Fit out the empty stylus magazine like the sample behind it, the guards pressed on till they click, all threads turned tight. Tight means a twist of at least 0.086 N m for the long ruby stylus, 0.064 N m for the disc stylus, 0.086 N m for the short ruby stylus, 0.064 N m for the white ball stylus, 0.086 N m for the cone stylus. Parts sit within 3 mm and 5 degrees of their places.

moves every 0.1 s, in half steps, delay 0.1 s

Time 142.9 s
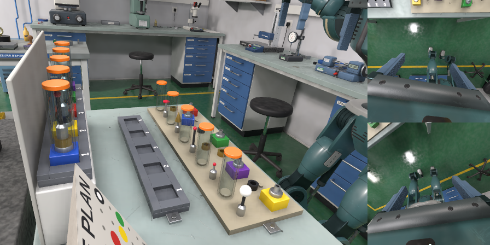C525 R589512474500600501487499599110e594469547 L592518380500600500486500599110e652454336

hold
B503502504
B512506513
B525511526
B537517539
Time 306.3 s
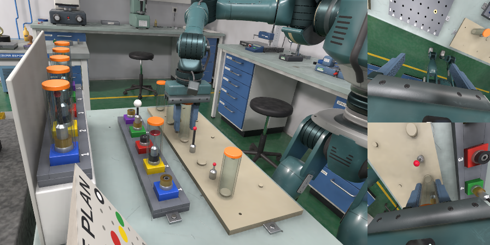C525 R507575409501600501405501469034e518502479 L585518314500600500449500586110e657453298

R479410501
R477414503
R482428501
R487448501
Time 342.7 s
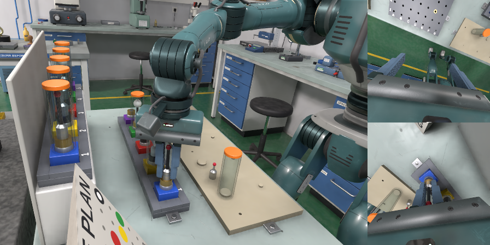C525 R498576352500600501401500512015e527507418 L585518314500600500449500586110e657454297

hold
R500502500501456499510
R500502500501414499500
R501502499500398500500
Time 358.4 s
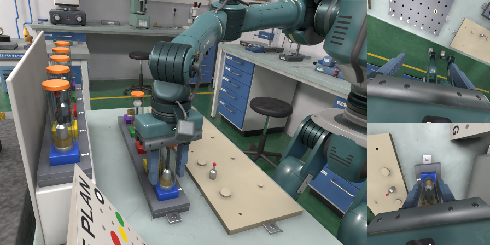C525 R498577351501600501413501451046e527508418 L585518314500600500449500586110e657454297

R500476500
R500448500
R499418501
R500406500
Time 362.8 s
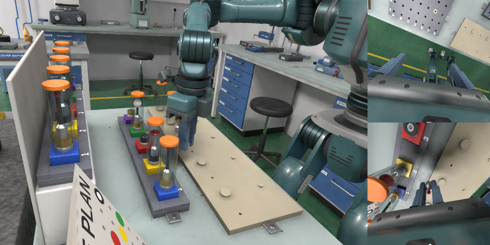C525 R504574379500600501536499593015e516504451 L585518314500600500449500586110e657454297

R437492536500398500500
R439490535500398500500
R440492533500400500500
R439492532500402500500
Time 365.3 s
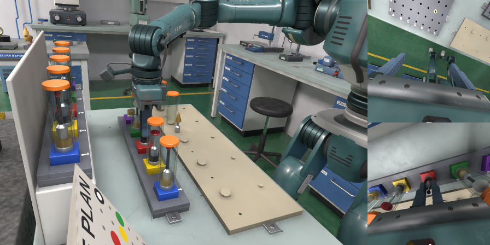C525 R483575391500600501488499599015e516505456 L585518314500600500449500586110e657454297

R500502500501612499500
R500502500500612500500
R499502501500612500500e499496499
R499502501500612500500
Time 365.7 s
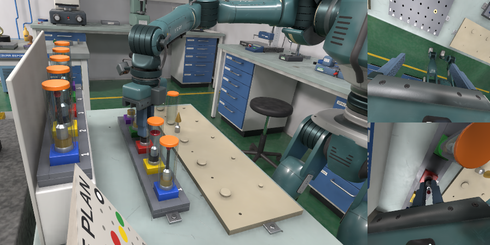C525 R483575391501600501564499577015e516505456 L585518314500600500449500586110e657454297

R499502501500614500500
R500502500501614501500
R500502500503610500500
R500502500500610500500
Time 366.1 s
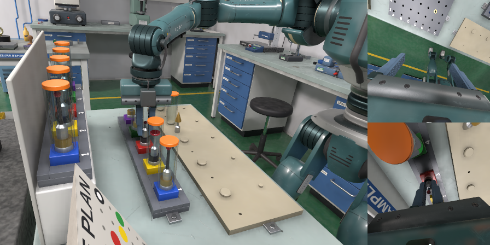C525 R483575391501600501600499505015e516505455 L585517314500600500449500586110e657454297

R500502500500612500500
R500502500500612500500e499492496
R500502500500612500500
R500502500500612500500
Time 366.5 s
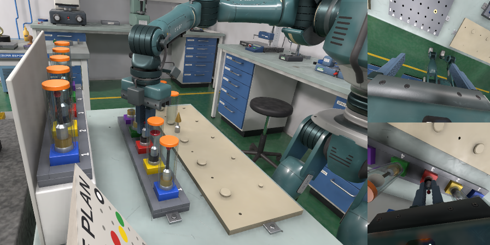C525 R483575391501600501572500430015e516504456 L585517314500600500449500586110e657454297

R500502500501612499500
R500502500501610499500
R500502500501612501500
R500502500501612501500
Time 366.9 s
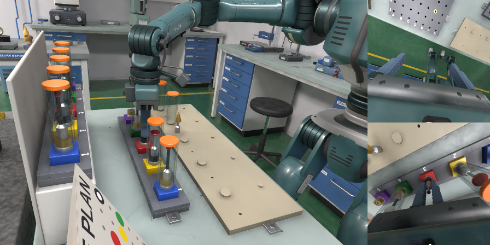C525 R483575391501600501498501400015e516504455 L585518314500600500449500586110e657454297

R500502500500612500500
R500502500500612500500
R500502500501612499500
R500502500501612499500
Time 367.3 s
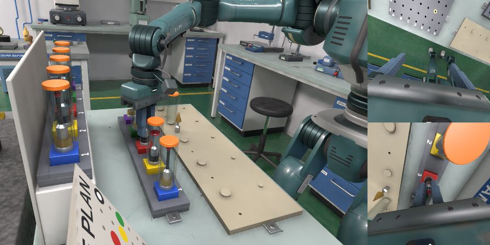C525 R483575391501600501426501433015e516504455 L585518314500600500449500586110e657454297

R500502500500612500500e500492500
R500502500501612501500
R499502501501604499500
R499502501501566499500
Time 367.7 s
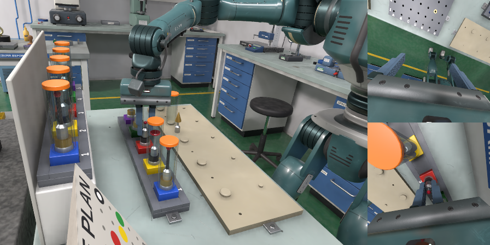C525 R483575391501600501400501506015e516503455 L585518314500600500449500586110e657454297

R500502500500526500500
hold
hold
R500502500500454500510
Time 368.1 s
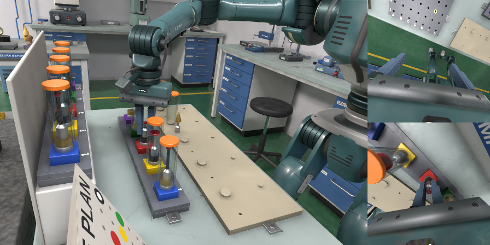C525 R483575391501600501402501518015e516503455 L585518314500600500449500586110e657454297

R500502500500406500500
R500502500500386500500
R500498500500388500500
R500498500500388500500
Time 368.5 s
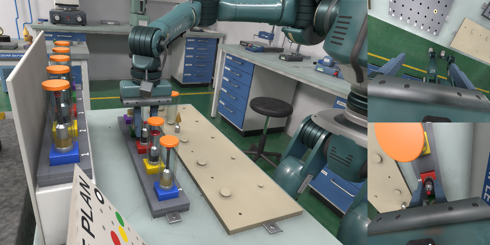C525 R483576391501600501415501447025e516504455 L585518314500600500449500586110e657454297

R500498500500386500500
R500500500500386500500
R500500500500386500500
R500500500499386499500
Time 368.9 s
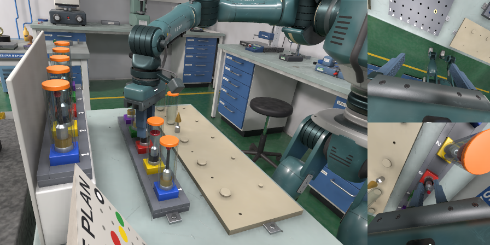C525 R483575391501600501482502402025e516504455 L585518314500600500449500586110e657454297

R500500500499386499500
R500500500500386500500e500496500
R500500500500386500500
R500498500500386500500
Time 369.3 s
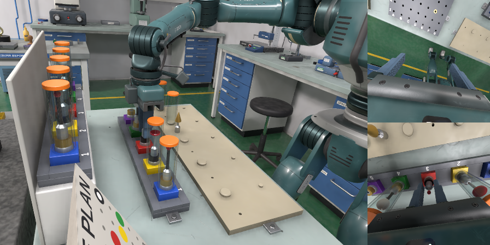C525 R483575391501600502561501421025e516504455 L585518314500600500449500586110e657454297

R499500501500386500500
R499500501499388499500
R500500500499386499500
R500500500499386499500
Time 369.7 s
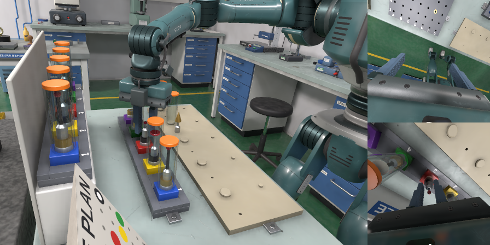C525 R483575391501600501600499491025e516505456 L585517314500600500449500586110e657454297

R500500500500386500500
R500500500500386500500
R501500499500386500500e501492501
R500500500499388499500
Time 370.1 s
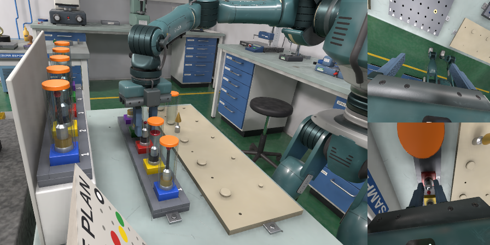C525 R483575391501600502574498568025e516505456 L585517314500600500449500586110e657454297

R500498500499388499500
R500500500500386500500
R500500500500386500500
R500500500500388500500
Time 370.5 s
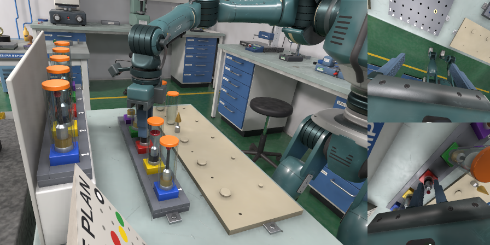C525 R483575391501600502500498600025e516505456 L585518314500600500449500586110e657454297

R500500500499388499500
R500500500499388499500
R500500500500394500486
R500500500500436500500
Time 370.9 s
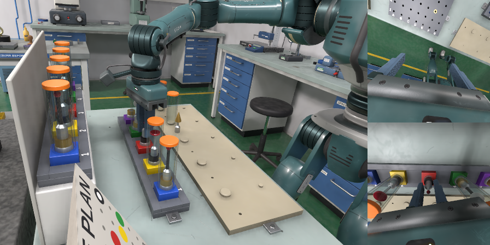C525 R483575391501600501428500569019e516505456 L585518314500600500449500586110e657454297

R500500500500488500500
R500500500500548500500
R500500500500590500500
R500502500500608500500
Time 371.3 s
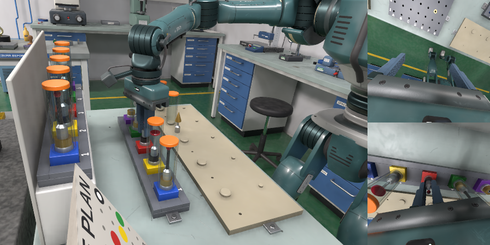C525 R483575391501600501446500584015e516506456 L585518314500600500449500586110e657454297

R500502500501612501500e499494496
R500502500501614501500
R499502501500614500500
R499502501500612500500
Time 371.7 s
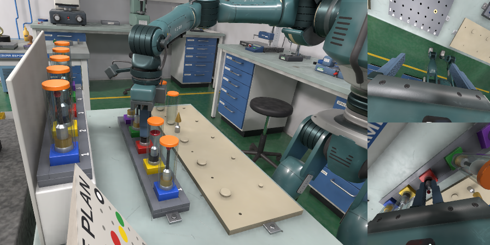C525 R483575391501600501525499597015e516505456 L585518314500600500449500586110e657454297

R499504501501612501500
R499504501501614501500
R499502501500614500500
R499502501500612500500
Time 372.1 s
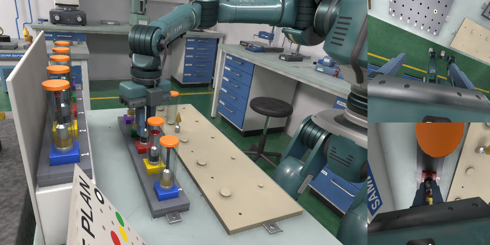C525 R483575391501600501588499547015e516505456 L585518314500600500449500586110e657454297

R499504501503612500500e500494494
R500504503503614500500
R500502503501614501500
R499502501500612500500
